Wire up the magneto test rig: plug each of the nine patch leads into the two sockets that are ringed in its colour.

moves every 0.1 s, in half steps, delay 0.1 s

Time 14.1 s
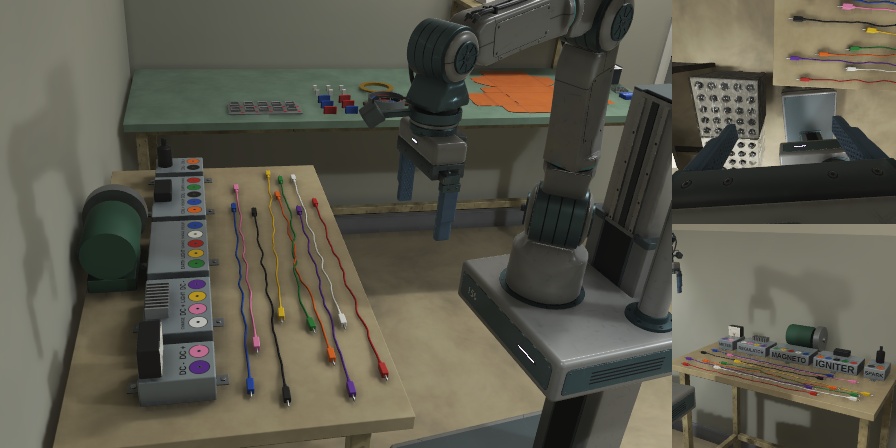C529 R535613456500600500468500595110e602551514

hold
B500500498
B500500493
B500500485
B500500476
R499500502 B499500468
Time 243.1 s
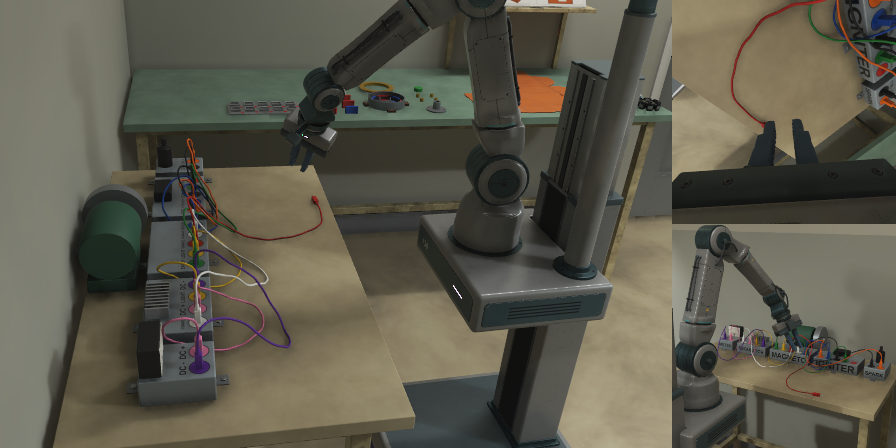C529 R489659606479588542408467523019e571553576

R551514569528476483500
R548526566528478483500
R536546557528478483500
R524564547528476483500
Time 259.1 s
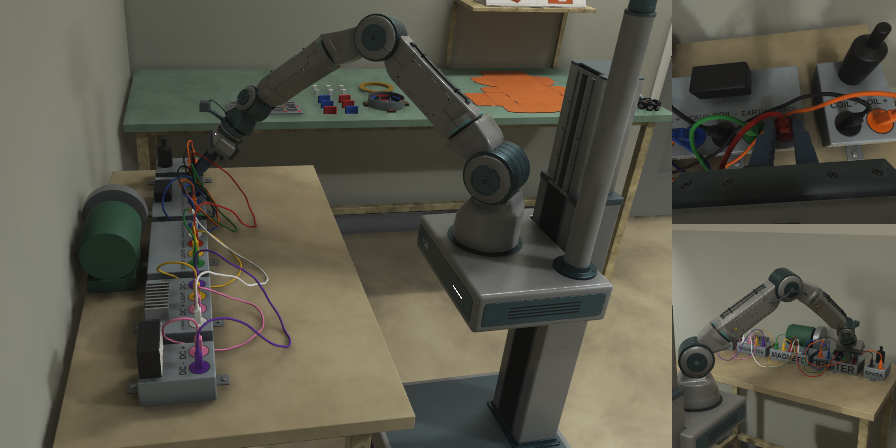C529 R422680632437577488482500598019e530587618

R541448506
R557432509
R564418511
R566414512500500500540
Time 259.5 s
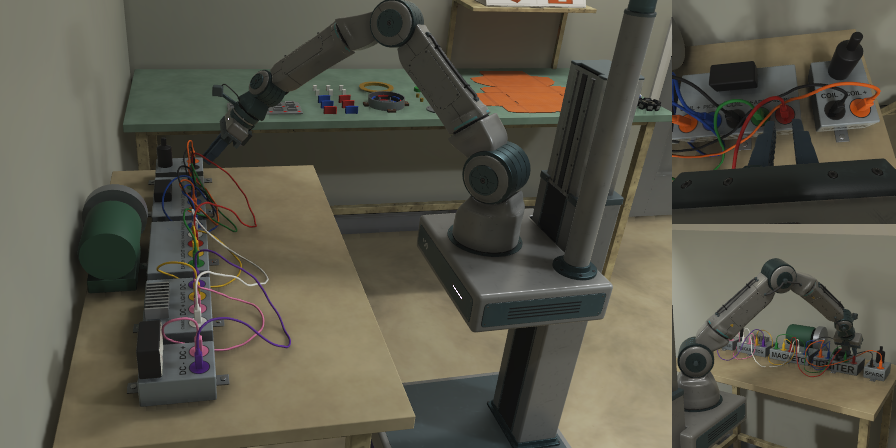C529 R432667634437577489482500598019e541576616

R564416511500500500540
R560420512500500500540
R550432509500500500540
R541446506499500498540
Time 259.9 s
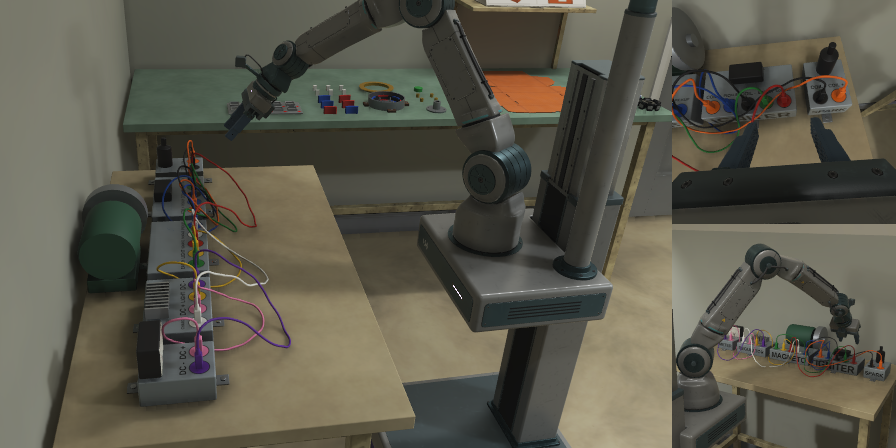C529 R445650636436576489482499598092e554566611

R527462505499500498518
R517478505
R507492502
hold
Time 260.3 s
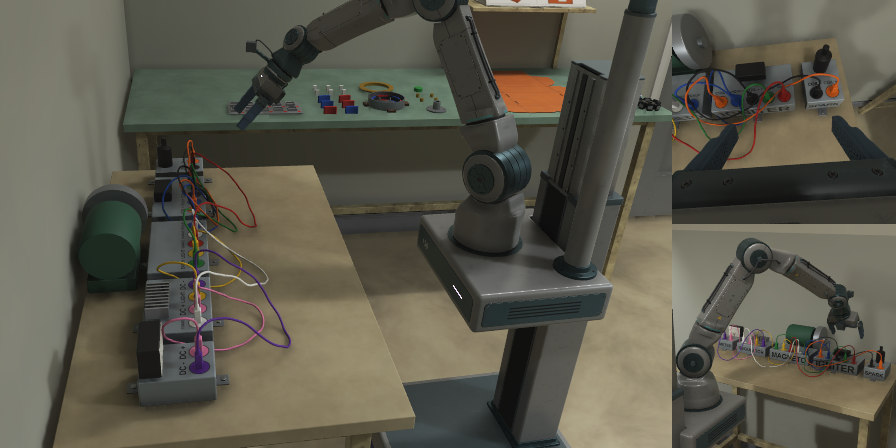C529 R449645637437577489482500598110e558563609

R500500500
hold
hold
hold
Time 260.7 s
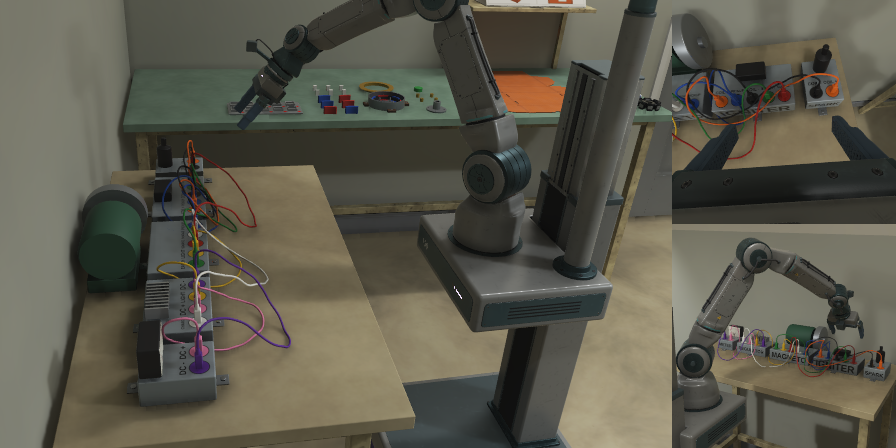C529 R449645637437577489482500598110e558563609

hold
hold
hold
hold
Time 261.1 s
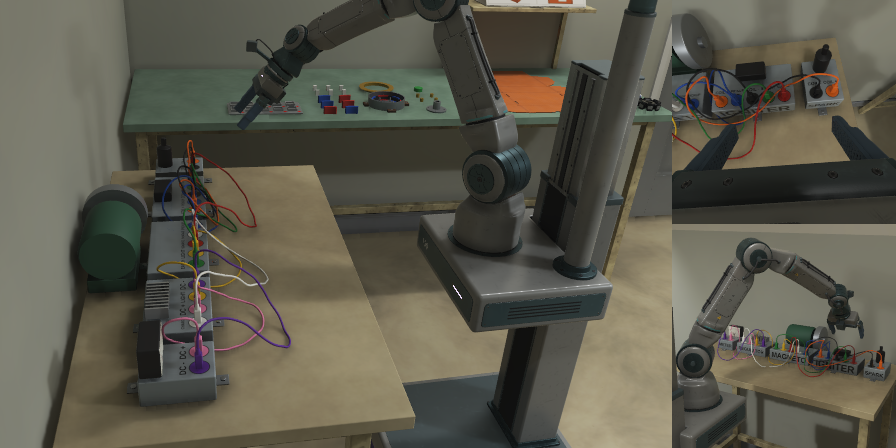C529 R449645637437577489482500598110e558563609

done
